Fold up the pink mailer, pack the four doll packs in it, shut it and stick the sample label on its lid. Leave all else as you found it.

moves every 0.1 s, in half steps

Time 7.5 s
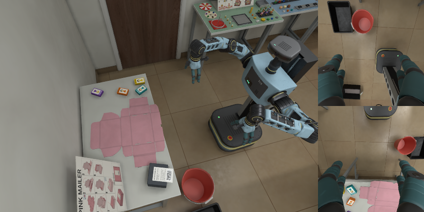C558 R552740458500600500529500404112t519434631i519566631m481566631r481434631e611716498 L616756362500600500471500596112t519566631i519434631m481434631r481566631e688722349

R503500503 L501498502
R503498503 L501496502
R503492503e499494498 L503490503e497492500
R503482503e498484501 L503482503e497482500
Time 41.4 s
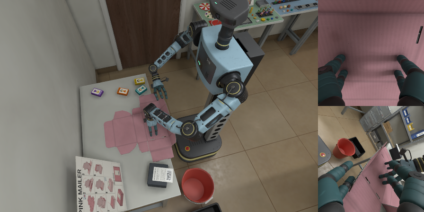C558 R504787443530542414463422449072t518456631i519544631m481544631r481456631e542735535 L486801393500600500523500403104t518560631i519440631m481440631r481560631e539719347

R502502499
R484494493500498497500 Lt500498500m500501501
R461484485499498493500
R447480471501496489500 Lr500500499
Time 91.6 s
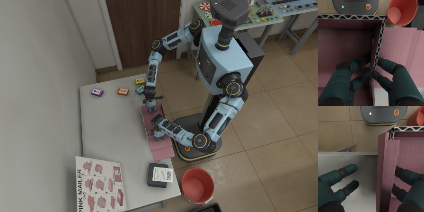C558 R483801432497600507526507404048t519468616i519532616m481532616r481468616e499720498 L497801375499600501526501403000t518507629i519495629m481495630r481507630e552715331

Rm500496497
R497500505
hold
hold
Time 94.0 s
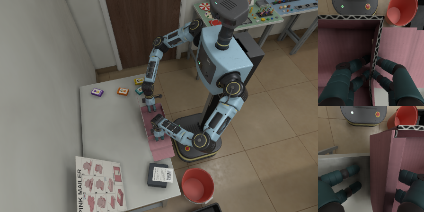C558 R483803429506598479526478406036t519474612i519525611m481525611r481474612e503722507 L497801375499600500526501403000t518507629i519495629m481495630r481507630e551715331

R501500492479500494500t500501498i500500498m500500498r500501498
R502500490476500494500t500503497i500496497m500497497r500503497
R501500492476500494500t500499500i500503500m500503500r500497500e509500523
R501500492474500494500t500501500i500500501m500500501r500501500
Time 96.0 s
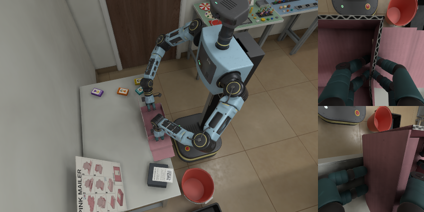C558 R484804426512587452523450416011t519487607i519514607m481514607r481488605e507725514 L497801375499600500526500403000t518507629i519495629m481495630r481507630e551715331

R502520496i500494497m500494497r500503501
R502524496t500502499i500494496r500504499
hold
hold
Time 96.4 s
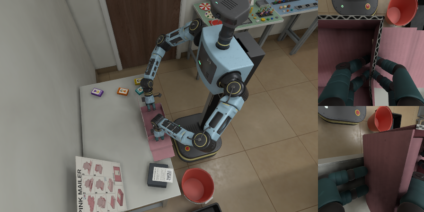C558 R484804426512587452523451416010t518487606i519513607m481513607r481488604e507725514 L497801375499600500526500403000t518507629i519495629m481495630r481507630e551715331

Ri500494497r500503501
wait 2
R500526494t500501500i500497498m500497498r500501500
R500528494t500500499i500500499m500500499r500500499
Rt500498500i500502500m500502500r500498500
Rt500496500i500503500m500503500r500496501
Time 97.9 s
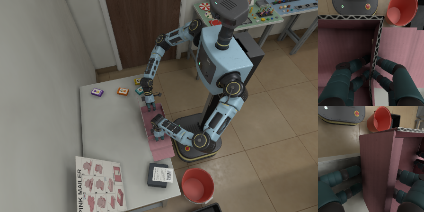C558 R484800425512587452523450417035t519475609i519525610m481525610r481476609e507724515 L497801375499600500526501403000t518507629i519495629m481495630r481507630e552715331

R502436499i500501500m500500501
R501436502503500500500i500499500m500499500
R493450516515500503500
R489472533528500505500e480468504
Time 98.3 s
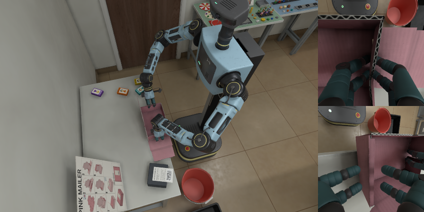C558 R484790427511589456524455414034t519475609i519525610m481525610r481475609e505719519 L497801375499600500526501403000t518507629i519495629m481495630r481507630e551715331

R489494530524498506500
R493512516
R498520504
R502524499502500499500
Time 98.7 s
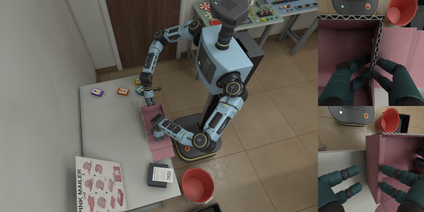C558 R483791431509593463525462411034t519475609i519525609m481525610r481475609e503717519 L497801375499600500526501403000t518507629i519495629m481495630r481507630e551715331

R502524499
R500528500
R498526501i500500501m500500501
hold
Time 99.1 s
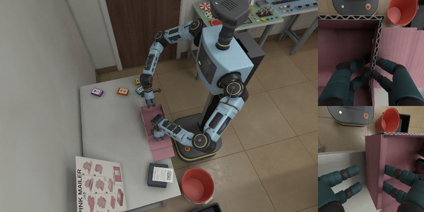C558 R483794430510593464525462411036t519475610i519526611m481526611r481475609e503718517 L497801375499600501526501403000t518506629i519494629m481495630r481507630e551715331

Rm500499499
R498500504
R498476504i500498498m500498498
R498448504i500497498
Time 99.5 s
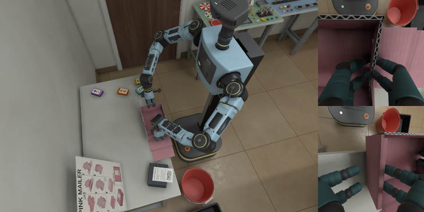C558 R483792430510593464525463411036t519475610i519527611m481527611r481475609e503718517 L497801375499600501526501403000t518507629i519494629m481495630r481507630e551715331

R498424504i500497497m500497497
R500422500
R500446497i500500499m500499500
Ri500501501m500501501
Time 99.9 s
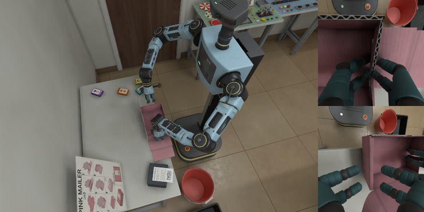C558 R483780431509593464525463411034t519475610i519524609m481524609r481475609e502714521 L497801375499600500526501403000t518507629i519495629m481495630r481507630e551715331

Rm500501501
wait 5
R502502499
hold
hold
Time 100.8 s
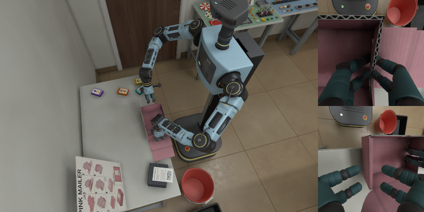C558 R483780431510593464525462411035t519475610i519525610m481525609r481475609e502714521 L497801375499600500526501403000t518507629i519495629m481495630r481507630e551715331

R500500497
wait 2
Rt500495507i500505507m500505507r500495507
Rt500483517i500517517m500518518r500482518
Rt500470520i500531520m500532521r500468521
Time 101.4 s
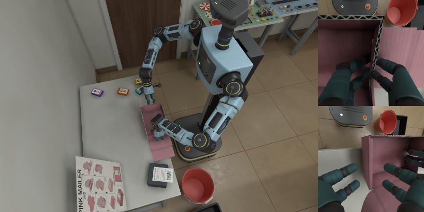C558 R483780431510593464525462411055t519464622i519535621m481535621r481466621e502714521 L497801375499600500526501403000t518507629i519495629m481495630r481507630e551715331

Rt500467514i500531516m500532516r500468516
Rt500479506i500526506m500526506r500474506
Rt500488501
hold
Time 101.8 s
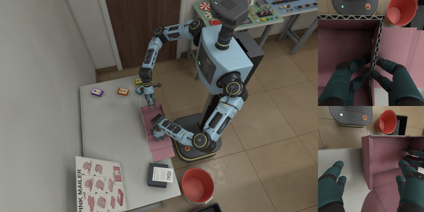C558 R483780431510593464525462411112t518435632i519565631m481565631r481435631e502714521 L497801375499600500526501403000t518507629i519495629m481495630r481507630e551715331

Li500536469m500537468
R498500501500502500500t500506500i500493500m500494500r500507500 L505520496
R495494512498512491500t500512499i500487500m500488500r500513500 L505512496
R491488526494522481500t500511499i500488500r500512500 L505504496
R488484536492530475500t500510500i500488500m500489500r500511500 L502504506
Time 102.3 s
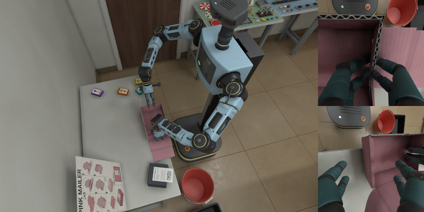C558 R482779432511592462520461410099t518443631i519557631m481558632r481443631e503713523 L497801375499600500526500403000t518507629i519494629m481495630r481507630e552715331

R490484540492532472500t500512500i500488500m500489500r500511500 L500502516
R490482540492532472500t500512500i500488500m500489500r500512500 L497504524
R489482543492532472500t500511500i500488500m500489500r500511500 L496504529
R489484543491532474500t500504500i500495500m500489500r500504500 L496504529e479502518
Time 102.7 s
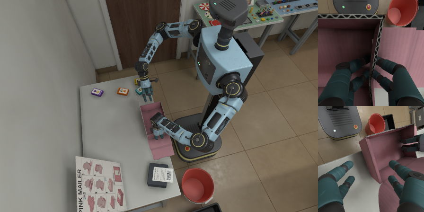C558 R480776440519587454491455411069t518458631i519542631m481545631r481457631e507711530 L496801378500600500526500403000t518507629i519494629m481495630r481507630e550716333

R489484543491532474500t500505500i500495500m500496500r500505500 L496504527
R490484540492532472500i500497500m500496500r500504500 L497504518
R488484542492534472500t500504500i500494500m500495500r500506500
R487484540491534474500t500513498i500479497m500480497r500520497e516480528
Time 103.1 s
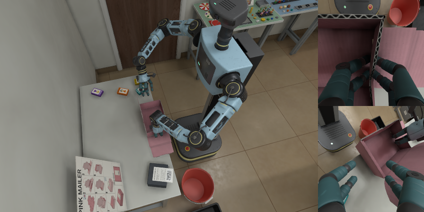C558 R478772447522581445466454418059t518462631i519538631m481538632r481462631e511709537 L495801382500600500526500404000t518507629i519494629m481495630r481507630e548715335

R485484539491532474500t500504499i500494499m500494499r500506499e516482525 L503502503t500479488i500530479m500530478r500468478
R481484537491532474500t500498500i500504500m500503500r500497500 L503498503t500493497i500511495m500511495r500488495
R475484532492532472500t500493501 L503494503t500501500i500499500m500499500r500501500
R468486524492532472500 L503494500t500503500i500497500m500497500r500503500
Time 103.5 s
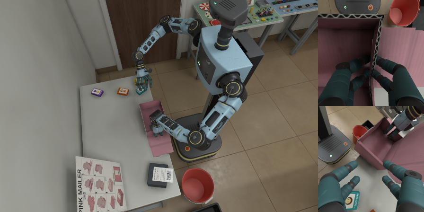C558 R475770453523574437445457429050t518466631i519532631m481532631r481468631e514706541 L495801382500600500526500403000t518507629i519493630m481494630r481508630e547715335

R465488517492532472500 Lt500505500i500495500m500496500r500505500
R463492505491532474500 Lt500515501i500485500m500484500r500514500
R461494497492532475500 Lt500515501i500485500r500514500
R459496492492532475500 L503496497t500509501i500489501r500510501
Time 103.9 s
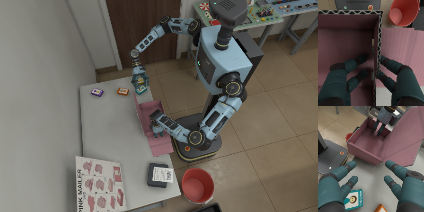C558 R467767456521566428423466446058t518463631i519537631m481536631r481463631e513708540 L495800382500600500526500403023t518521630i519482630m481482631r481519631e548715334

R460498490492532475500 L503494495m500495500r500504500
R461498488491534474500 L504492492
R461498485492534472500 L505494490
R460498487494534474500 L505494490
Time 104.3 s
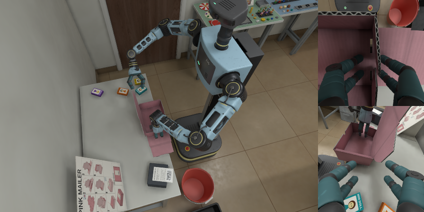C558 R460767454517559421410476463058t518463631i519537631m481537631r481463631e512710537 L495799381500600500526500403030t518523631i519477631m481477630r481523631e548714333

R460498487492532475500 L505490490
R461498488492532475500 L503464495
R460498487492532475500 L503436497
R448496481493526480500 L502416499
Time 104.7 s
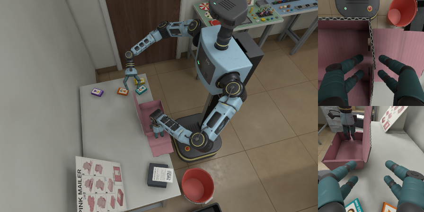C558 R451767451509552415401493486058t518463631i519537631m481537631r481463631e510713533 L496793380500600500526500403030t518523631i519477631m481477630r481523631e549712331

R438494479496520485500 L501416504
R455496483 L494440534
R477496491 L487466568
R496498498500502500500 L484486592
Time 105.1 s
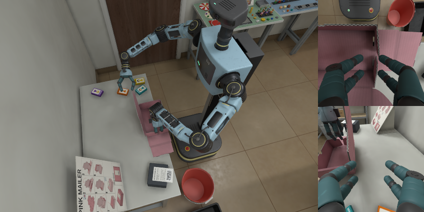C558 R442766448505550414400500494058t518463631i519537631m481537631r481463631e506714527 L495782385500600500526500403030t518523631i519477631m481477630r481523631e547709331

R501498502 L482492599
L482498599
L484506592e452512570
Re493492498 L490536569
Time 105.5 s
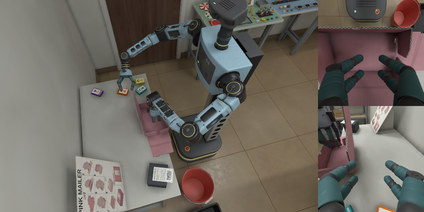C558 R442766449505550414400500495058t518463631i519537631m481537631r481463631e506715527 L491781403501600500526500403030t518523631i519477631m481477630r481523631e537712344

L495560541
L500552516
L503528503
hold
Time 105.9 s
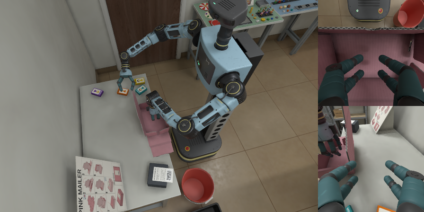C558 R442766449505550414400500495058t518463631i519537631m481537631r481463631e506713527 L490790408501600500526500403030t518523631i519477631m481477630r481523631e536715350

hold
L502498499
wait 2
R504498499 L503498497
R506496500
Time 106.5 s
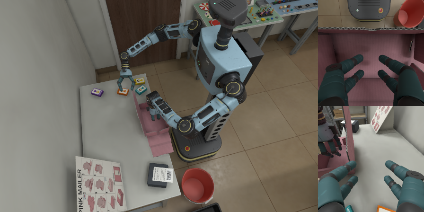C558 R442766449505550414400500495058t518463631i519537631m481537631r481463631e506713527 L490790408500600500526500403030t518523631i519477631m481477630r481523631e536715349

L503498497
L503498497
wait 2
Lt500502501i500498501m500498501r500503501
Lt500513503i500487503m500487503r500513503
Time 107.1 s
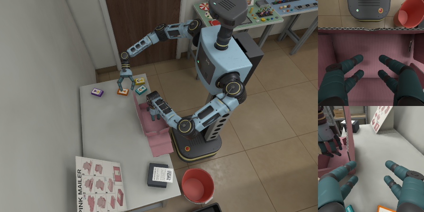C558 R443766449505550414400500495058t518463631i519537631m481537631r481463631e506713528 L490790408500600500526500403032t518524631i519476632m481476631r481524631e536715349

Lt500528503i500472503m500472503r500528503
Lt500533500i500463500m500463500r500537500
Lt500530497i500468497m500468497r500532497
Lm500479497
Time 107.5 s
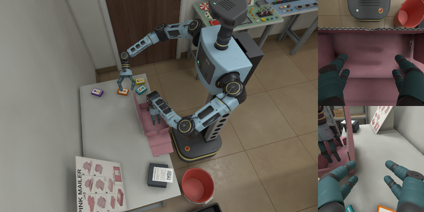C558 R443766449505550414400500495058t518463631i519537631m481537631r481463631e506713528 L490790408500600500526500403104t518561632i519440633m481440632r481560633e536715349

Lm500490498r500510498
hold
hold
R528500505501494504500t500512500i500489500m500489500r500511500 L500528497
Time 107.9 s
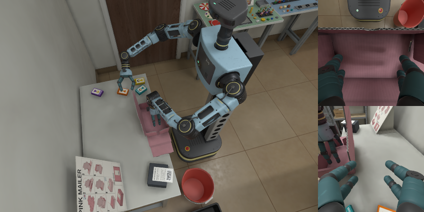C558 R443766449505550414400500494058t518463631i519537631m481536631r481463631e506713528 L490790408500600500526500403112t518565631i519435631m481434631r481566631e536715349

R550500513503488510500t500508499i500488499m500488499r500512499 L499556496
R557500515507478515500t500503500i500496500m500496500r500504500 L502560496
R547500512510472521500t500504500i500495500m500496500r500505500 L503544497
R539500509511466522500t500513497i500483495m500482495r500517495 L503530497
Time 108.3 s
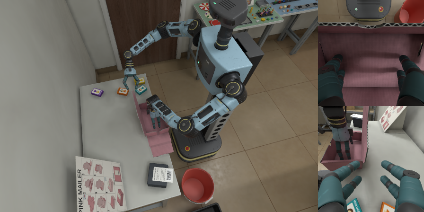C558 R452766452511555417402490481040t518472631i519527631m481528631r481473631e509712533 L490800408500600500526500403112t518565631i519434631m481434631r481566631e537719352

R535500507512466524500t500504500i500497500m500497500r500503500 L503526497
R534498506512466524500t500510498i500485496m500484496r500515496 L502516499
R533498508512466524500t500496502i500506502m500507502r500494502 Lr500499500
R533500508512466524500 Lt501500500
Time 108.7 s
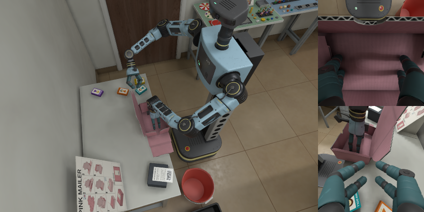C558 R458766453519563425411478460024t518479631i519519629m481519630r481481629e509710534 L490801408500600500526500403112t518566631i519434631m481434631r481567631e537720353

R532500507512466524500m500509502
R534500506512466524500 Li500499500
R534500506512466524500
R534500506512466524500 Lr500498501
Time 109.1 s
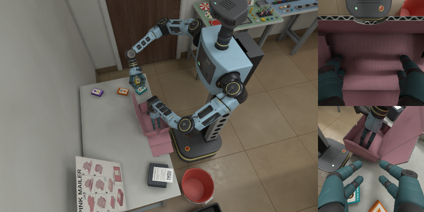C558 R463767455523571433424470442034t518475632i519525631m481525631r481475631e509708536 L490801408500600500526500403112t519566631i519434631m481434631r481567631e537720353

R534500506512466524500 Lt500500501
R534500503511466522500
R534502500511466522500 Lr500497501
R533504496512466524500 Lm500501501
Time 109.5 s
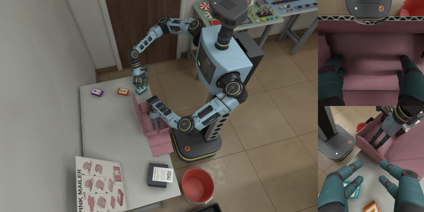C558 R469767456525579444443465426034t518475632i519525631m481525631r481475631e510706538 L490801408500600500526500403112t519566632i519434631m481434631r481567631e537720353

R533504490512466524500
R531506484512466524500
R527508480512466524500e487496488 Lm500501500r500497501
R522510473511466525500e482496481 Lt500500499
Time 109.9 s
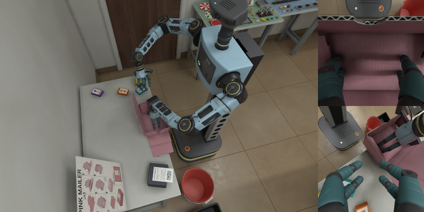C558 R475769454523586455466464413034t518475632i519525631m481525631r481475631e509705537 L490801408500600500526500403112t519566632i519434631m481434631r481567631e537720353

R517510470511466525500
R514510467511468522500
R514510467512468524500 Li500499499
R511512467512468524500
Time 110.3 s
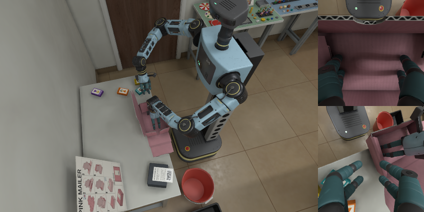C558 R477771448517593467494468405034t518475632i519525631m481525631r481475631e505706532 L490801408500600500526500403112t519566631i519434631m481433631r481567631e537720353

R513512468512466524500
R510514468512466524500 Lm500502501r500496502
R511518470512468524500 Li500498500
R510534471510474521500 Lt500499501
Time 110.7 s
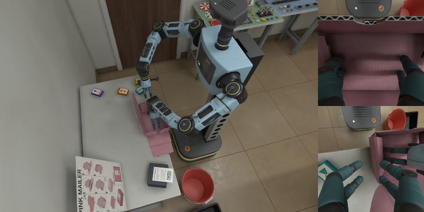C558 R479775443509597477518476405034t518475632i519525631m481525631r481475631e502707526 L490801408500600500526500403112t519566631i519434631m481433631r481567631e537720353

R509546477506480516500
R506538485502488509500
R505520493
Lm500503501
